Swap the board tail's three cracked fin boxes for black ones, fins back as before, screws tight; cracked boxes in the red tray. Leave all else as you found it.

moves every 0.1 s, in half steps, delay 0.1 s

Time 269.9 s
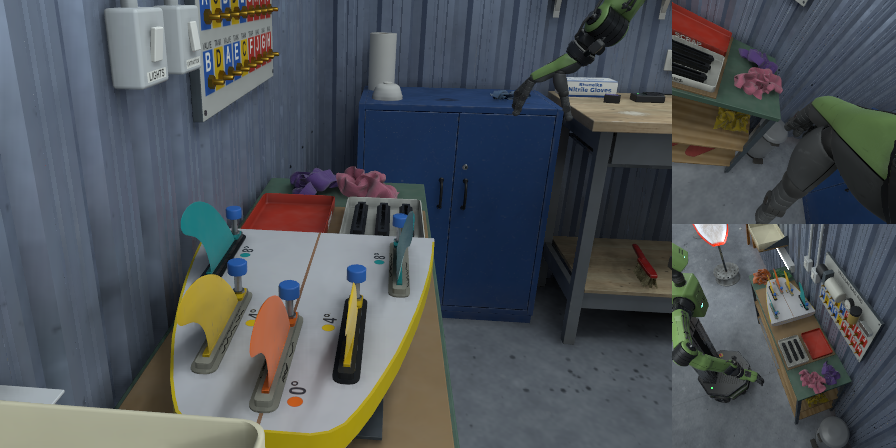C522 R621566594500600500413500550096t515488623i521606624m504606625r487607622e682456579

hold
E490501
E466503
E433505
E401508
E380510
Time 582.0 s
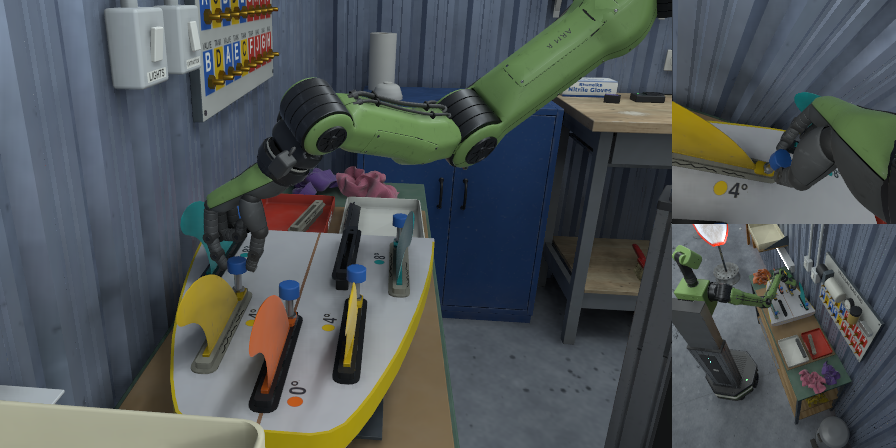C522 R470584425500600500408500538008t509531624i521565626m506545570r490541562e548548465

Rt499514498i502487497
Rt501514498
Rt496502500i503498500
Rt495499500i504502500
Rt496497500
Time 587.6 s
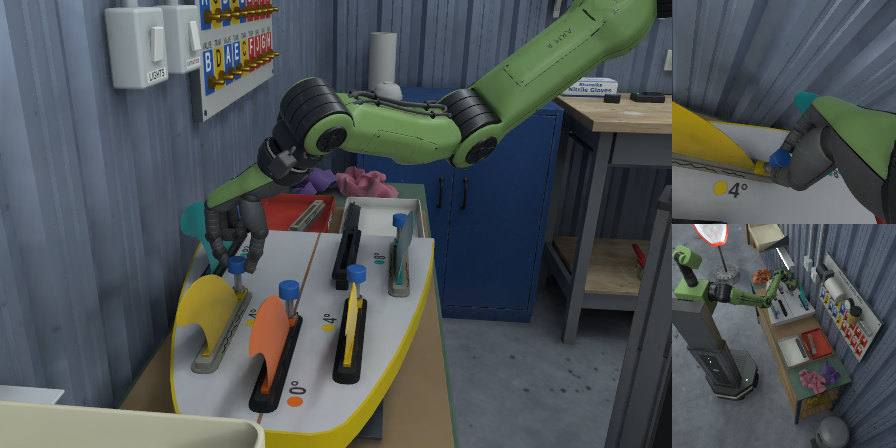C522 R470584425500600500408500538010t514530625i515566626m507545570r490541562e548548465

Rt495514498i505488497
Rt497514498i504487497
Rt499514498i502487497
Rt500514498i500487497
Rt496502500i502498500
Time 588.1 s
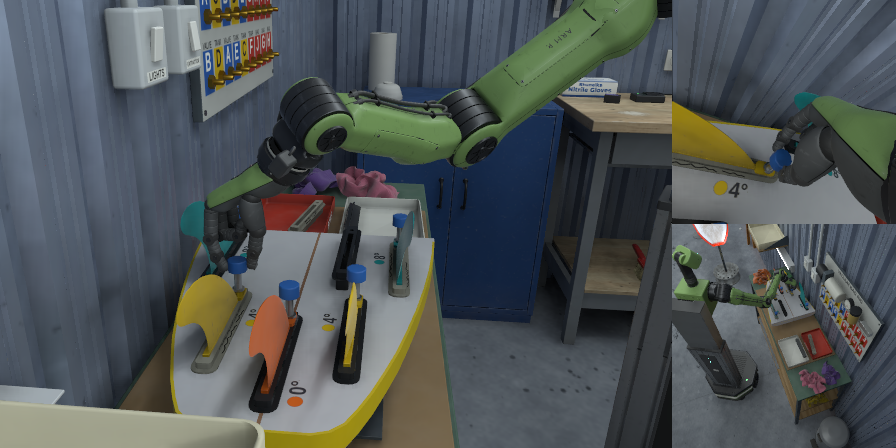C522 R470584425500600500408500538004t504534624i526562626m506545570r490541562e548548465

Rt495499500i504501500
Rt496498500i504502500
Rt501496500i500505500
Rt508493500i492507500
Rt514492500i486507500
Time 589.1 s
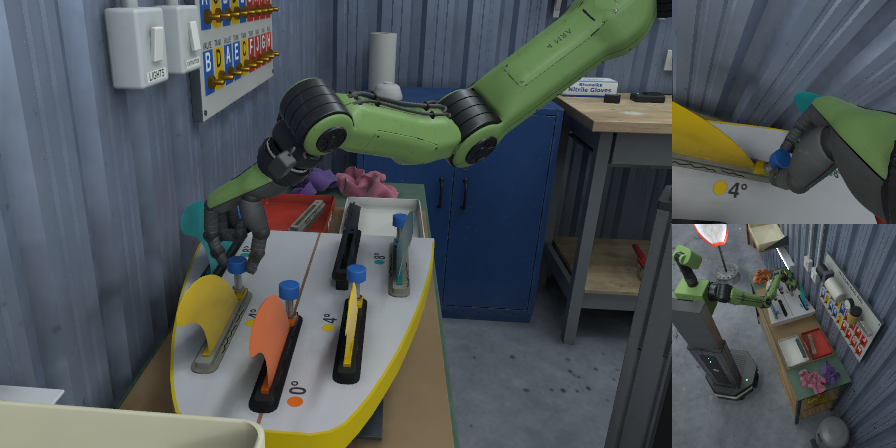C522 R470584425500600500408500538013t516529624i515568625m506545570r490541562e548548465

hold
Rt497510498
Rt496511497i503489497
Rt496512497i505489497
Rt496513498i506488497
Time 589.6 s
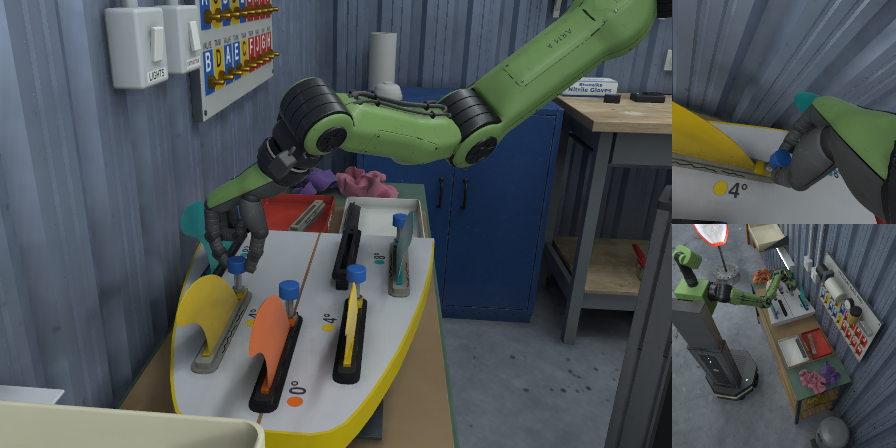C522 R470584425500600500408500538010t512530624i517566626m506545570r490541562e548548465

Rt497514498i505487497
Rt498514498i503487497
Rt499514498i500487497
Rt496503500i502497500
Rt496501500i503500500
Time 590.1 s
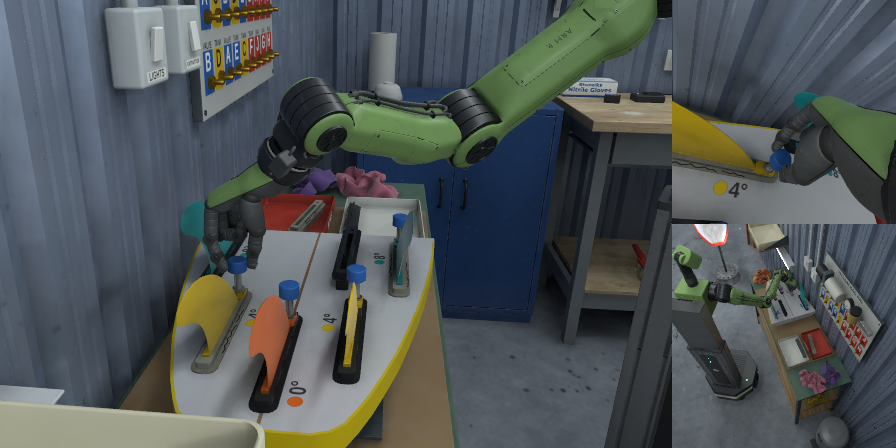C522 R470584425500600500408500538003t503535625i527561626m506545570r490541562e548548465

Rt495499500i504502500
Rt498497500i502503500
Rt505494500i496506500
Rt512492500i488507500
Rt516493499i485506499
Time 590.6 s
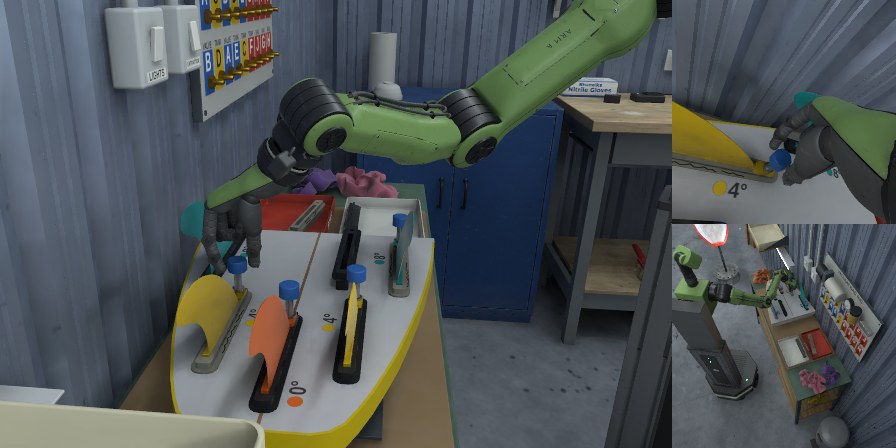C522 R470584425500600500408500538007t500533625i530565626m506545570r490541562e548548465

Rt512497499i489502499
Rt507504499i496496499
Rt502510499i500490499
Rt501512498i501487498
Rt498510498i501489498
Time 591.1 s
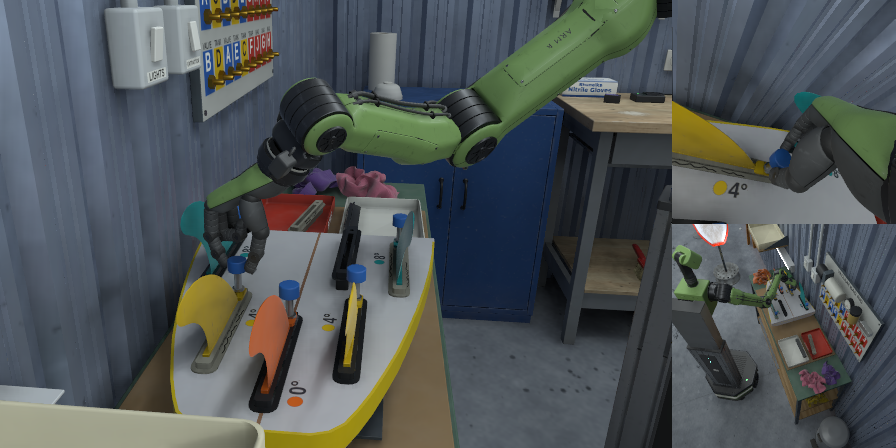C522 R470584425500600500408500538011t516529624i515567625m506545570r490541562e548548465

Rt497510498i502489498
Rt496511497i503489497
Rt496512497i505489497
Rt496513497i505488497
Rt496514498i505488497
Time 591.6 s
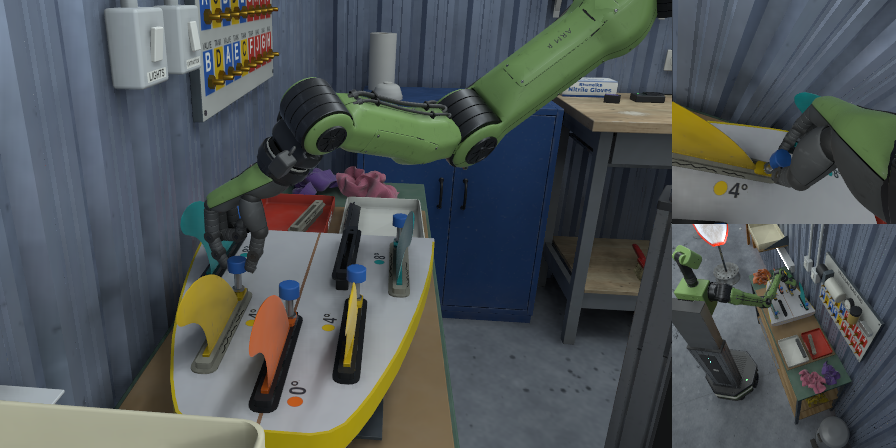C522 R470584425500600500408500538010t512530624i518565626m506545570r490541562e548548465

Rt497514498i503487497
Rt499514498i502487497
Rt500514498i500487497
Rt496502500i503498500
Rt495498500i504501500
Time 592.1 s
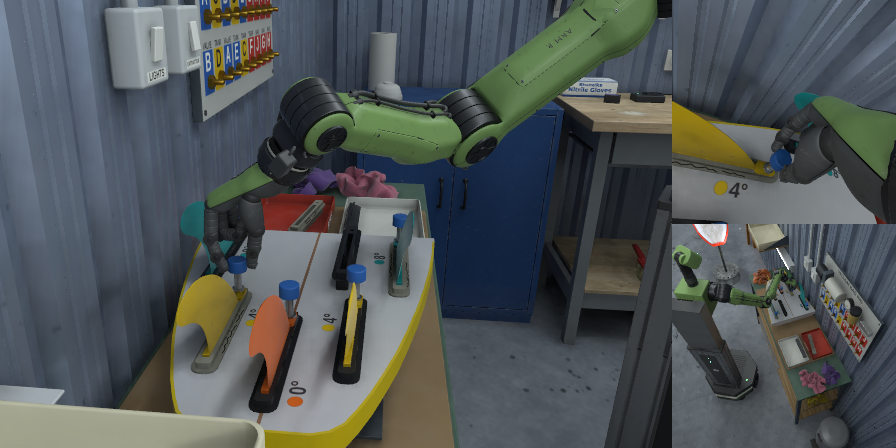C522 R470584425500600500408500538002t503536625i528561626m506545570r490541562e548548465

Rt496497500i503503500
Rt501495500i498505500
Rt509492500i491508500
Rt516492500i486507500
Rt515494500i487504500
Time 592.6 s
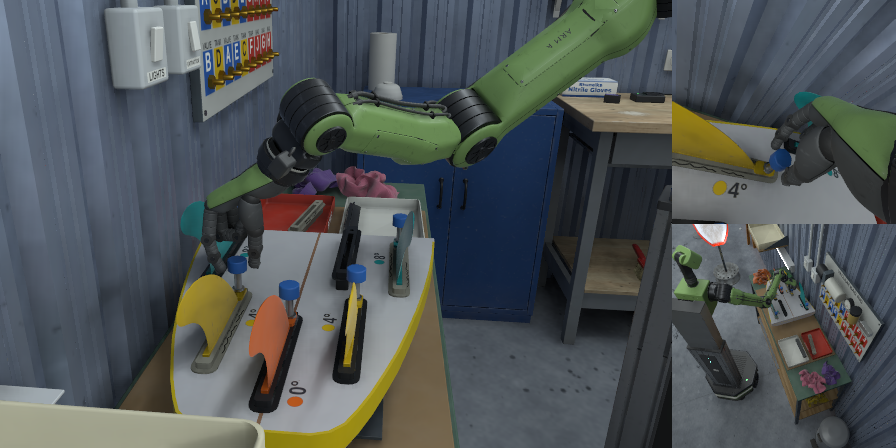C522 R470584425500600500408500538009t502531625i527566626m506545570r490541562e548548465

Rt509501499i493498499
Rt503508498i498491499
Rt501513497i501487498
Rt498511498i502489498
hold
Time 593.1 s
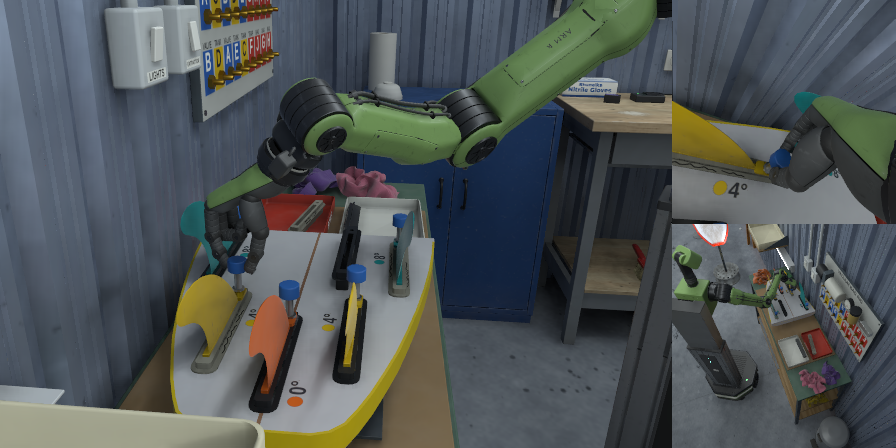C522 R470584425500600500408500538011t516530624i515566626m507545570r490541562e548548465

Rt497510497i503489497
Rt496511497i504489497
Rt495512498i504488497
Rt495513498i504488497
Rt496514498i504487497
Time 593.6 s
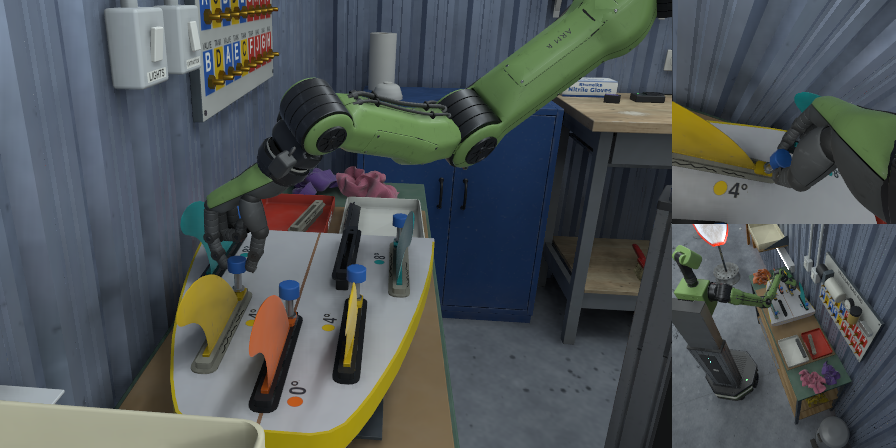C522 R470584425500600500408500538009t511531624i519565626m506545570r490541562e548548465

Rt498515498i503487497
Ri501487497
Rt496503500i503497500
Rt496500500i504500500
Rt495498499i504501499
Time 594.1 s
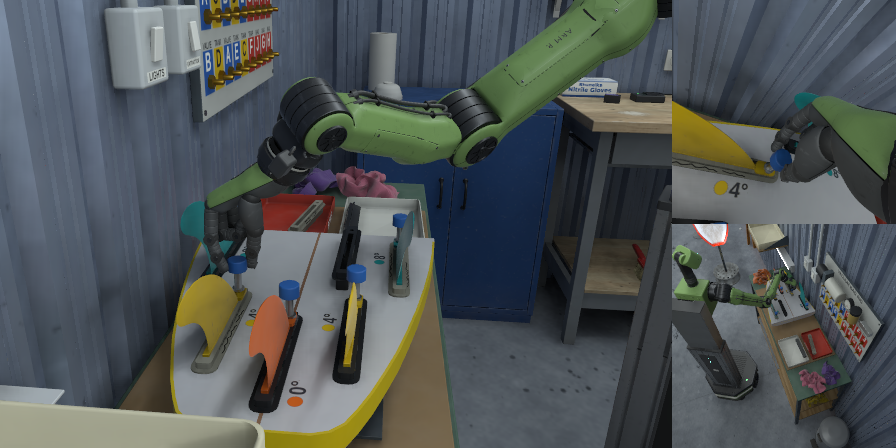C522 R470584425500600500408500538003t501535625i529561626m506545570r490541562e548548465

Rt499496499i500504499
Rt506493500i494507500
Rt513492500i487508500
Rt516494500i486505500
Rt511498500i490500500
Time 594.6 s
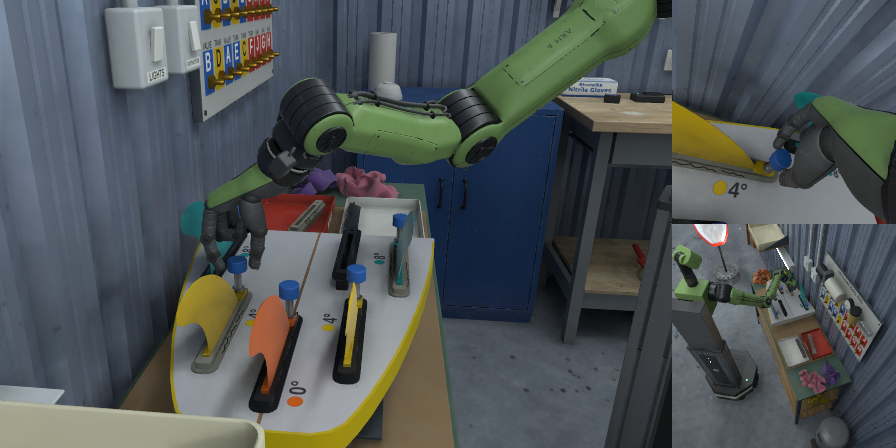C522 R470584425500600500408500538012t505529625i524568626m506545570r490541562e548548465

Rt506505499i497494499
Rt502511498i501489498
Rt501512498i502488498
Rt498511498
Rt497510498
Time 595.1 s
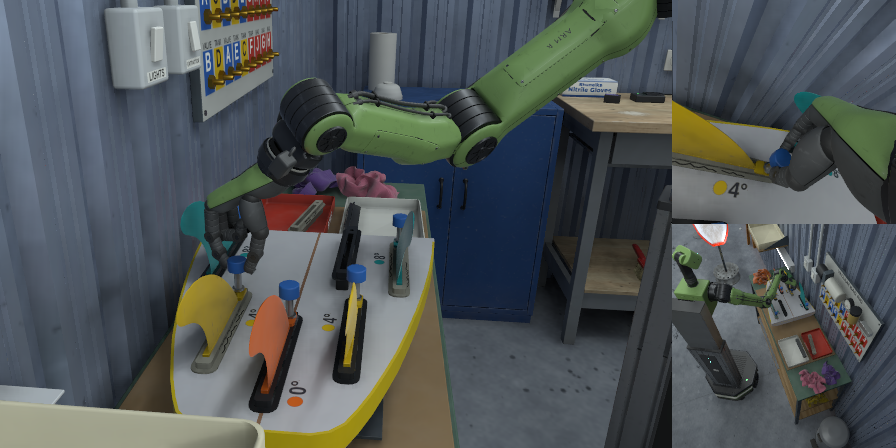C522 R470584425500600500408500538010t516530624i516566625m506545570r490541562e548548465

Rt496511497i503489497
Rt495512497i504489497
Rt495513497i505488497
Rt496514498i505487497
Rt497515498i504487497
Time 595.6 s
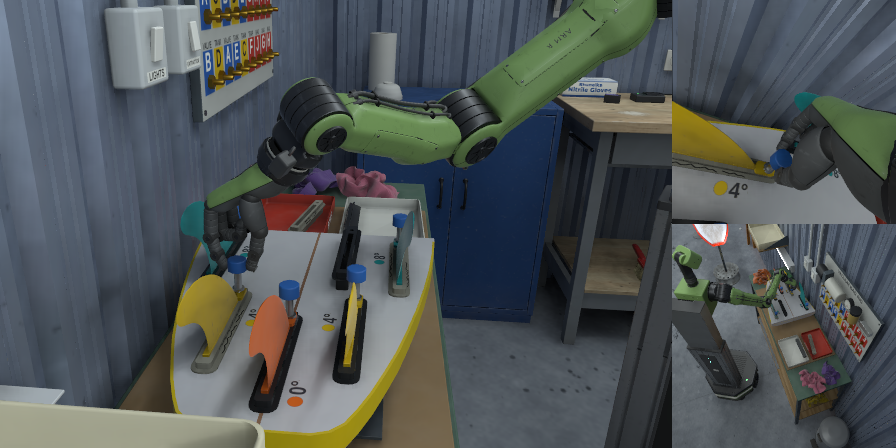C522 R470584425500600500408500538008t508531624i521565626m506545570r490541562e548548465

Ri502487497
Rt501513498i499488497
Rt502507499i499493498
Rt498502500i502498499
Rt495498500i504502500
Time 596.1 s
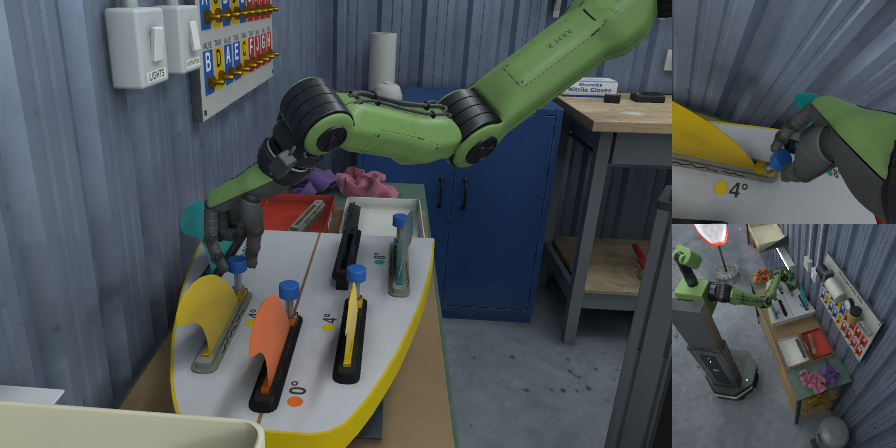C522 R470584425500600500408500538002t502536625i528561626m506545570r490541562e548548465

Rt497497500i502503500
Rt503494499i496507500
Rt511492500i490508500
Rt514493500i486506500
Rt499501500i501499500
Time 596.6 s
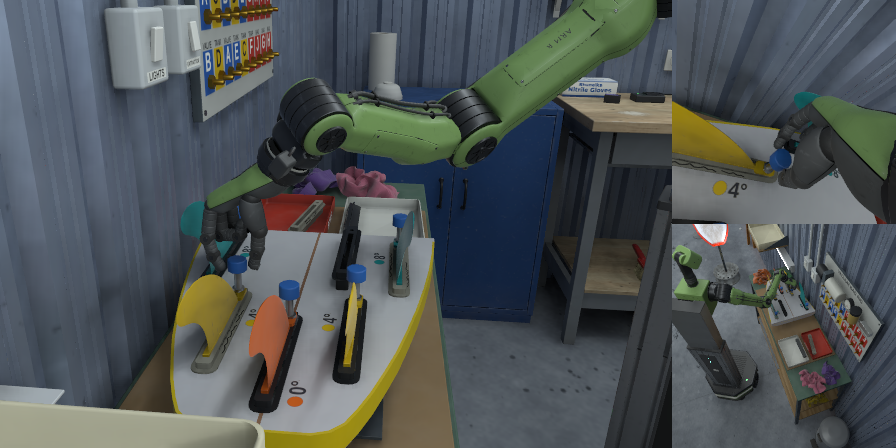C522 R470584425500600500408500538015t509528625i521570626m506545570r490541562e548548465

Rt501499500i499499500m500499502r500500501
Rt506497500i496500500m500499504r500499504
hold
Rt504503500i495501500
Rt501507500i498495500
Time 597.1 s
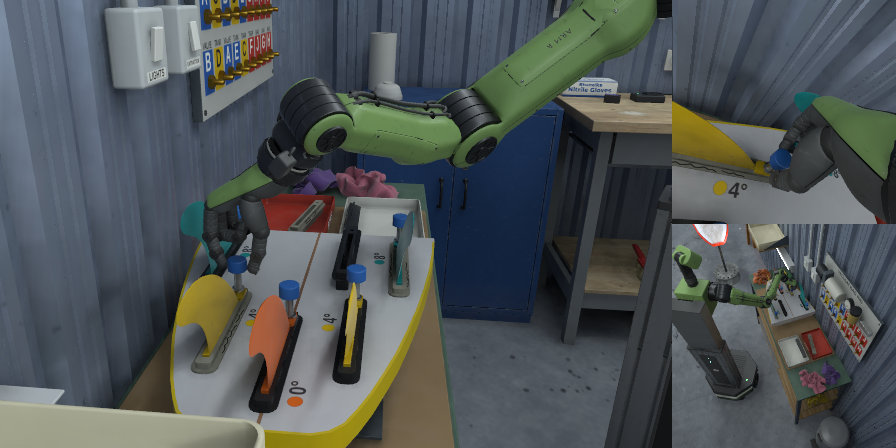C522 R470584425500600500408500538016t515526625i516570626m506543574r490540566e548548465

hold
Rt500502499i500493499
Rt500505499i500496499
Rt501510498i501492498m500500498r500501498
Rt501512497i501490497m500500497r500500497
Rm500500497r500500497
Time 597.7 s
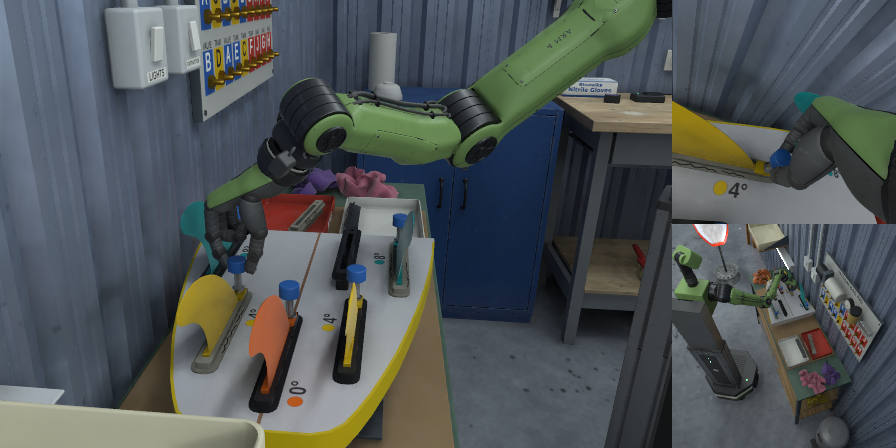C522 R470584425500600500408500538010t515530625i515566626m507544573r490540565e548548465

Rm500500497r500500497
Rm500500497r500500497
Rm500500497r500500497
hold
Rm500500497r500501497
hold
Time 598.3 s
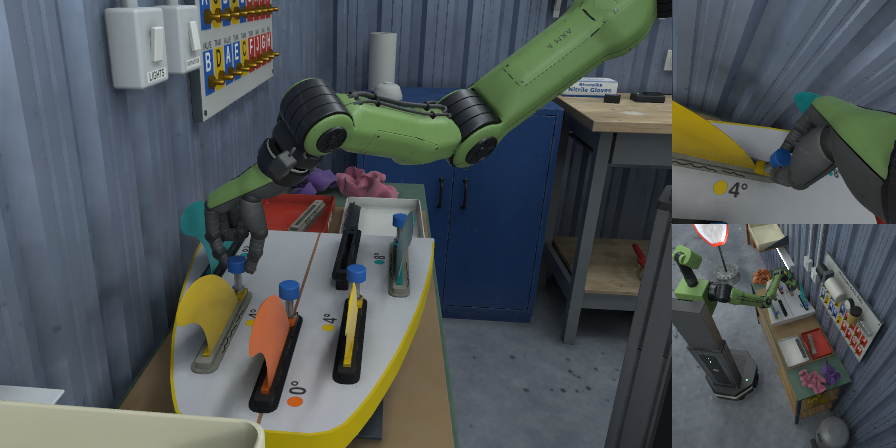C522 R470584425500600500408500538010t514530625i515566625m507544568r490540560e548548465

Rm500500497r500501498
hold
Rm500501498r500501499
hold
hold
Rr500501499
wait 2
Rt501507498i501493498m500500501r500500501
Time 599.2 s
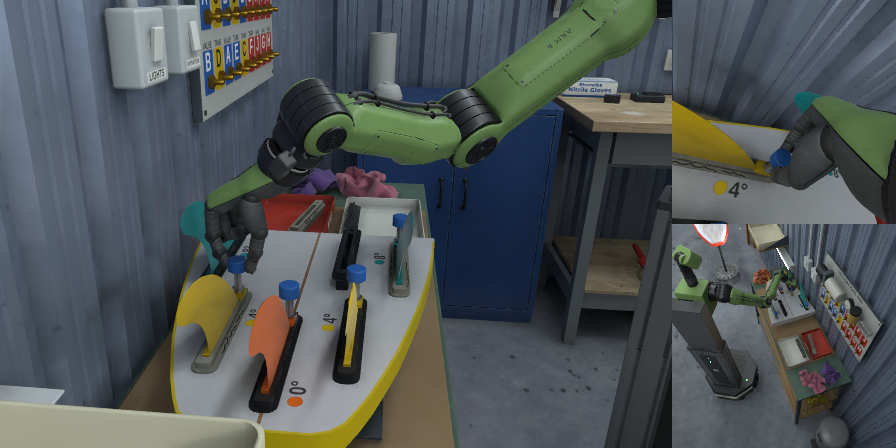C522 R470584425500600500408500538010t514530625i515566625m507545563r490543556e548548465

Rt500498500i500503500m500500502r500499502
Rt500495500i500505500m500500503r500499503
hold
Rm500500502r500500502
Rm500500502
Rr500500502
Rt500504500i500496500m500500502
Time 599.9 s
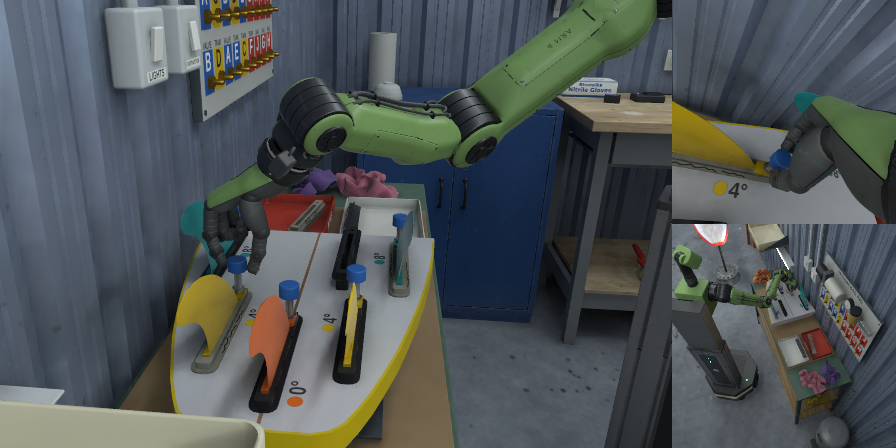C522 R470584425500600500408500538017t514525625i515571625m507545567r490542560e548548465

Rt501509499i501491499
Rt501513498i501487498
Rt498512498i501488498
Ri502489498r500499501
Rt497511497i503489497m500500501
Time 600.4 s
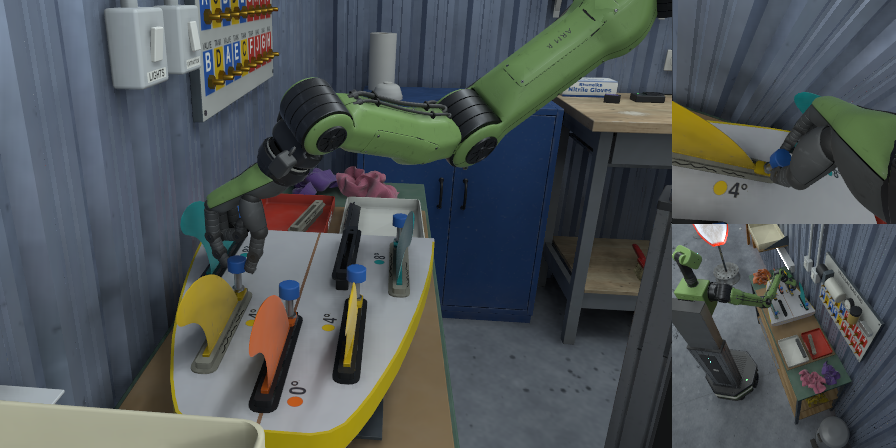C522 R470584425500600500408500538010t514530625i515566626m507544569r490542561e548548465

Rt497512497i505489497
Rt496513498i505488497
Rt497514498i505488497
Rt498514498i503487497
Rt499514498i502487497
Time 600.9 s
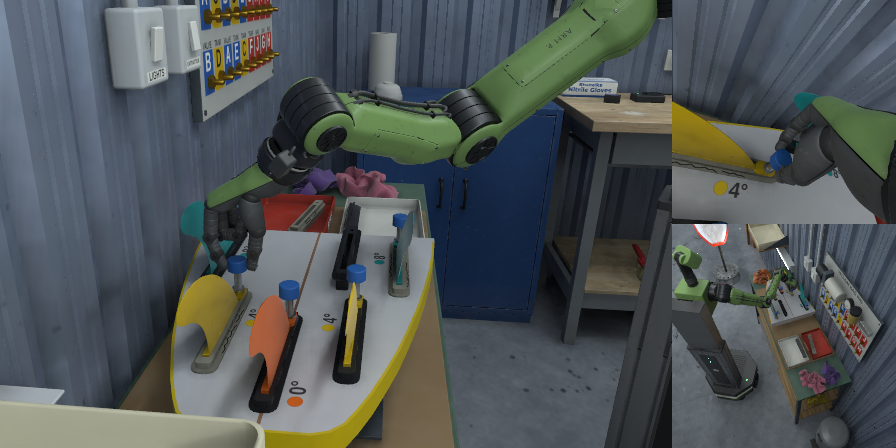C522 R470584425500600500408500538006t505533625i524564626m507544570r490541562e548548465

Rt501514498i500487497
Rt496503500i502497500
Rt496499500i503500500
Rt496497500i504502500
Rt499496500i501504499
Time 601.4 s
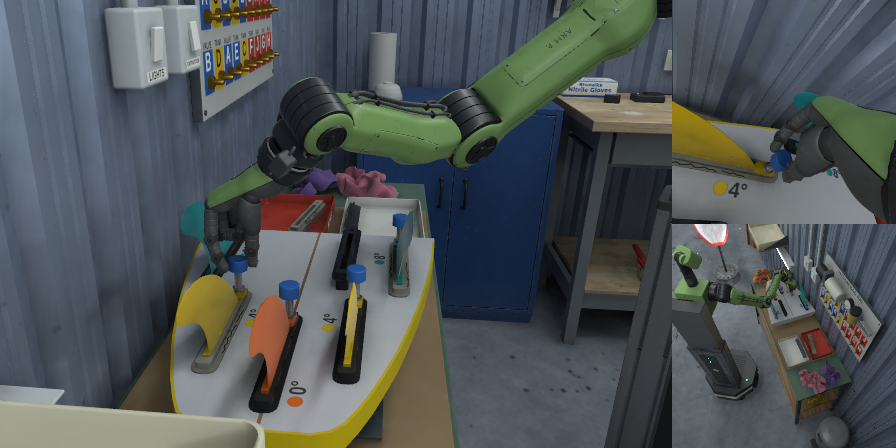C522 R470584425500600500408500538002t499535625i529561626m507545570r490541562e548548465

Rt505493500i495507499
Rt512492500i489508500
Rt515493500i487506500
Rt510498500i490501500
Rt505505499i495494499
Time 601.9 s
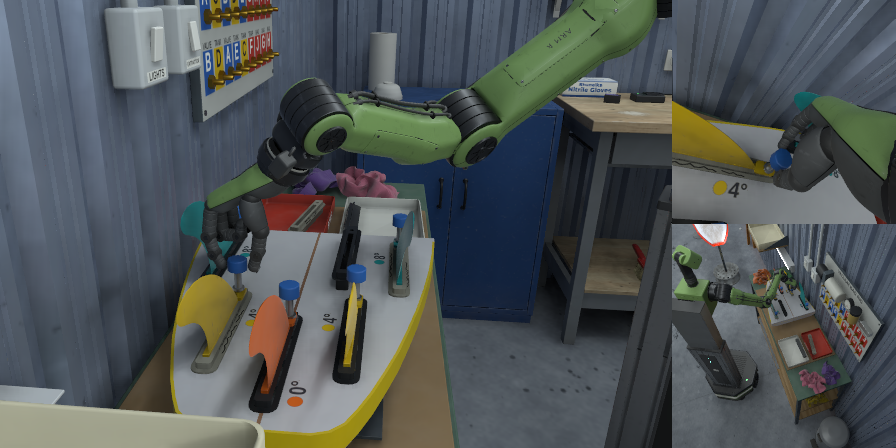C522 R470584425500600500408500538016t512527625i518570625m507545570r490541562e548548465

Rt502511498i499489498
Rt501512498i501488498
Rt499511498i502489498
Rt498511498i503489498
Rt497511497i504489497
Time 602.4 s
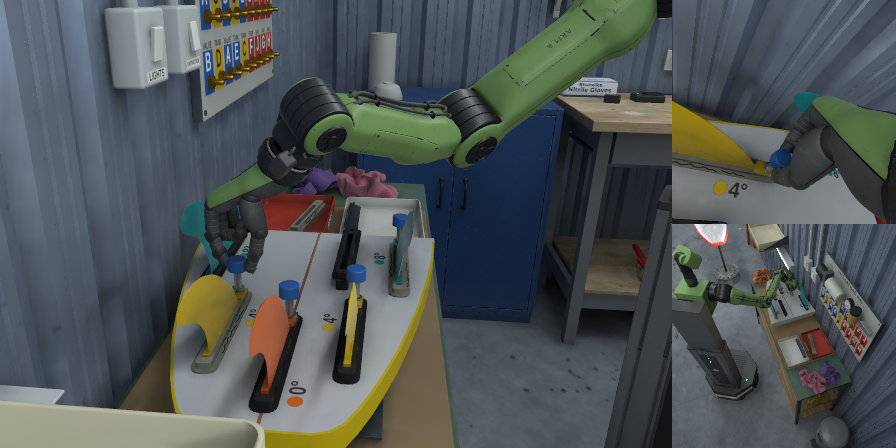C522 R470584425500600500408500538010t513530625i515566625m507544570r490541562e548548465

Rt497512497i504489497
Rt498513498i504488497
Rt499514498i504488497
Rt500514498i503487497
Rt501514498i501487497
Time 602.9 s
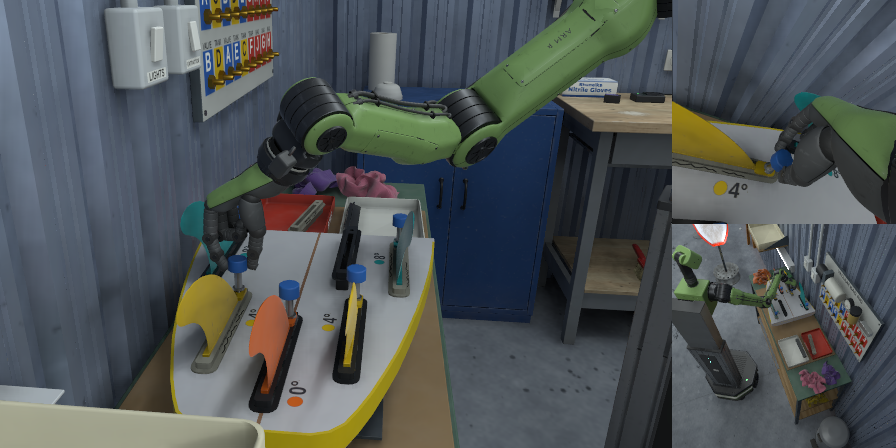C522 R470584425500600500408500538005t504534625i524563625m507544570r490541562e548548465

Rt503513499
Rt497500500i503499500
Rt496497500i505502500
Rt498496500i503503500
Rt503494500i498506500
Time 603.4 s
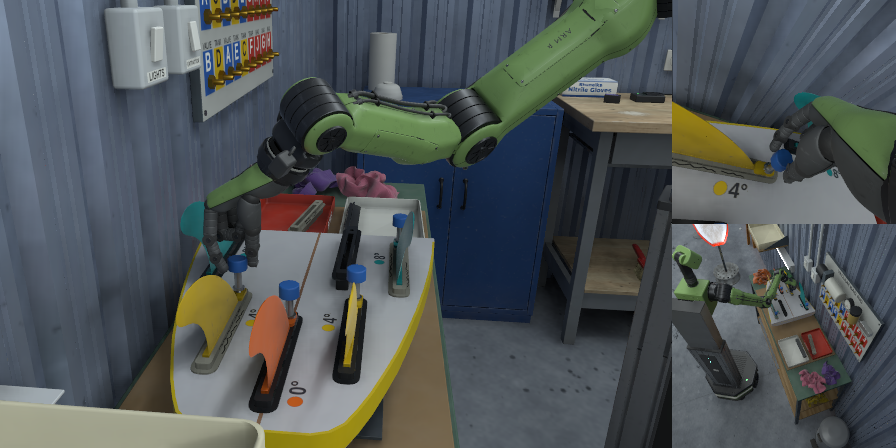C522 R470584425500600500408500538003t498535624i530561625m507544570r490541562e548548465

Rt510492500i491508500
Rt514492500i487507500
Rt512496500i488503500
Rt507502499i493497499
Rt503509499i498491499
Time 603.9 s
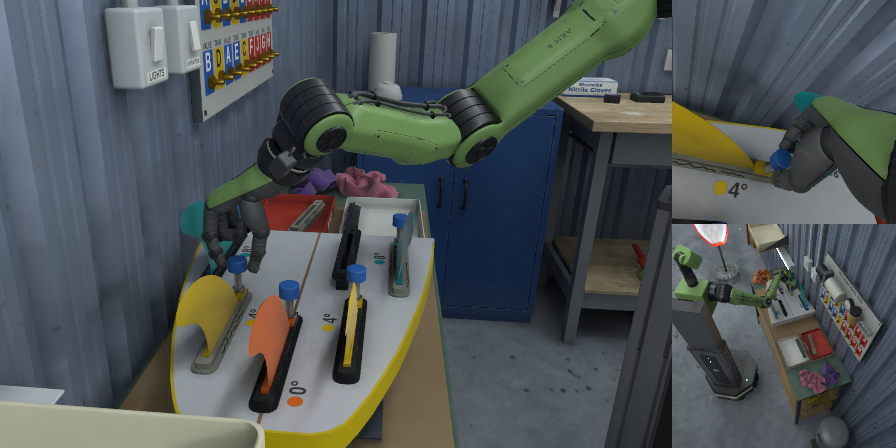C522 R470584425500600500408500538014t514527625i515569625m507544570r490541562e548548465

Rt502512498i501488498
Rt499511498i502489498
Rt498510498
Rt498510498i503489498
Rt499511497i503489497
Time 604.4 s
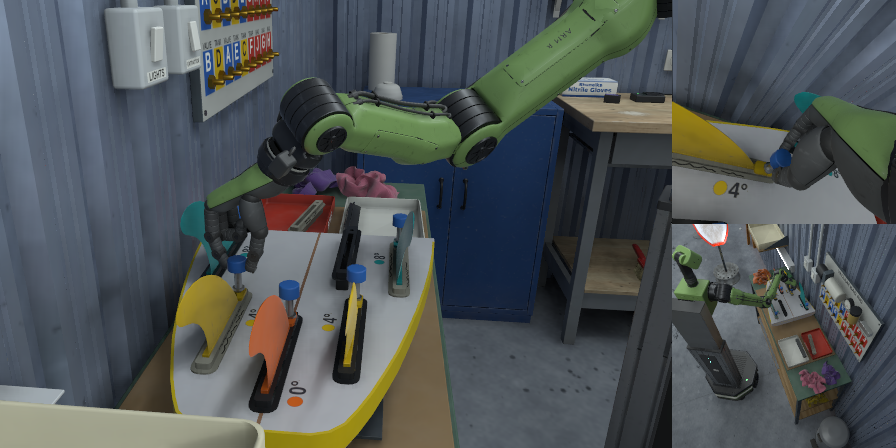C522 R470584425500600500408500538010t511530625i516566626m507544570r490541562e548548465

Rt499512497i503489497
Rt499512498i503489497
Ri503489497
Rt500513498i502489497
Ri501489497
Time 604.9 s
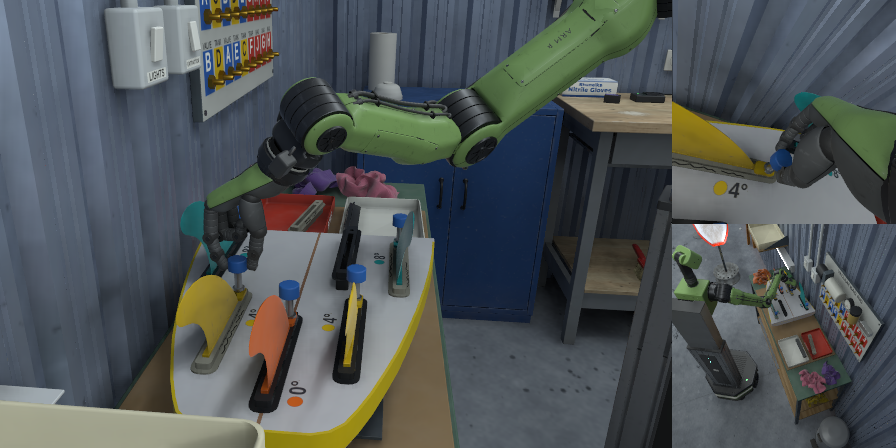C522 R470584425500600500408500538007t506532625i522564626m507544570r490541562e548548465

Rt499500500i502500500
Rt498497500i502503500
Rt498496500i502504500
Rt501496500i500504500
Rt505495500i495504500
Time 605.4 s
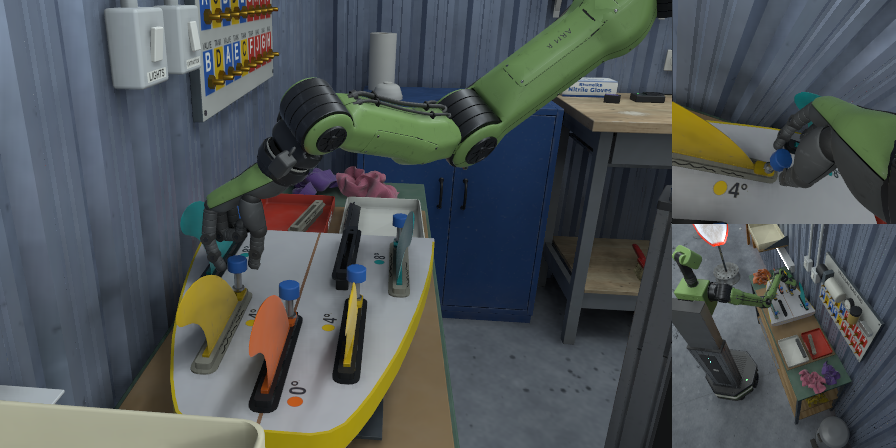C522 R470584425500600500408500538011t503530625i526568626m507544570r490541562e548548465

Rt509496500i491503500
Rt510497500i491502500
Rt507502500i495498500
Rt503507499i498492499
Rt501512498i500488498
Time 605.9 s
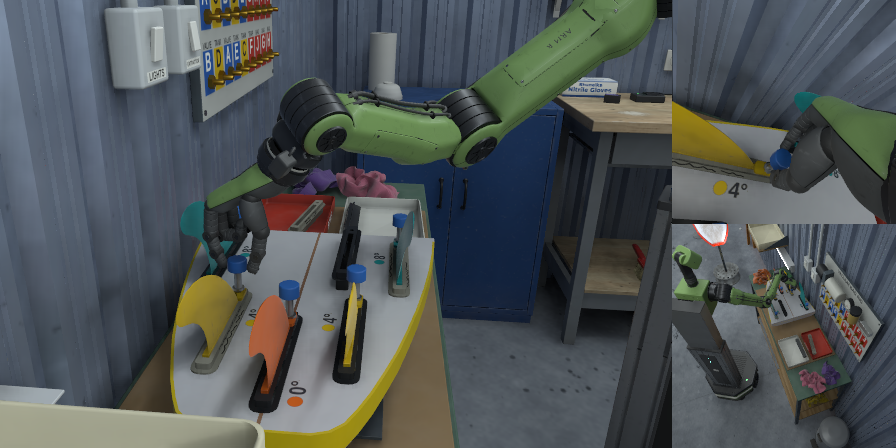C522 R470584425500600500408500538014t514527625i516569626m507544570r490541562e548548465

Rt498512498i501488498
hold
hold
hold
Ri502489497
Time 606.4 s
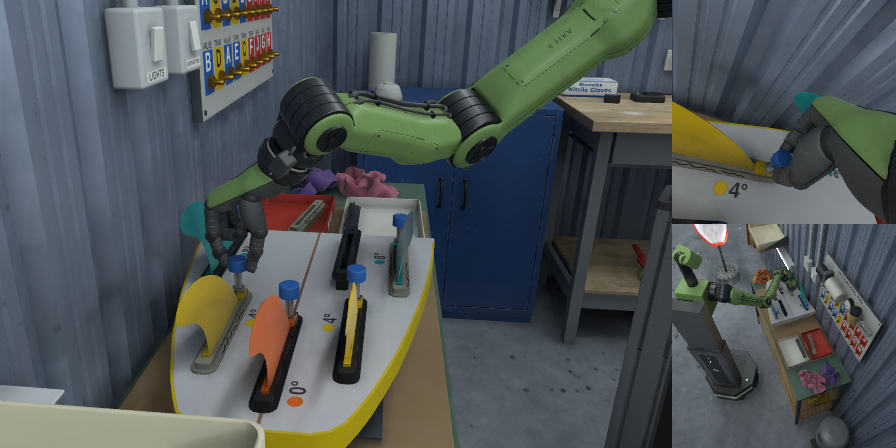C522 R470584425500600500408500538010t512530625i515566626m507544570r490541562e548548465

hold
hold
Rt500511497i502490497
hold
Rt503511498
